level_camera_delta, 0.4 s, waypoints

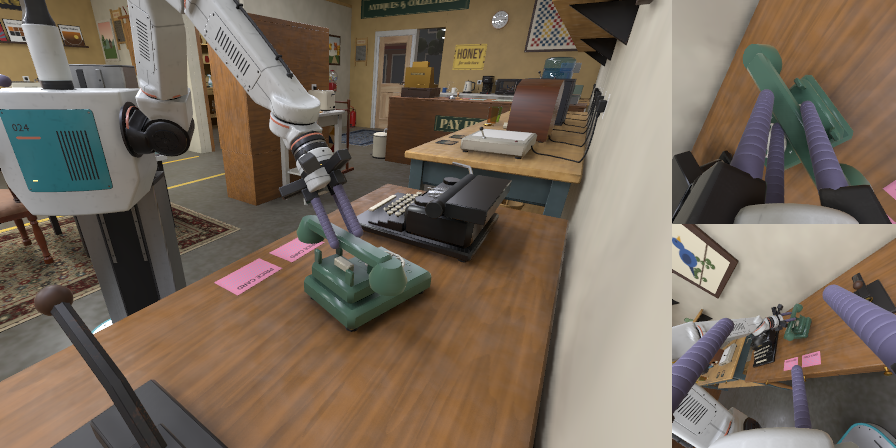R -487 -44 495, 95 20 -24, -25 1 -97, 116. L 25 250 511, 41 76 -51, -91 33 -24, 39. Camera 405, 0 41 91, 100 -1 0

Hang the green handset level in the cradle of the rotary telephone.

R500500500500500500500 L499509500498500502491
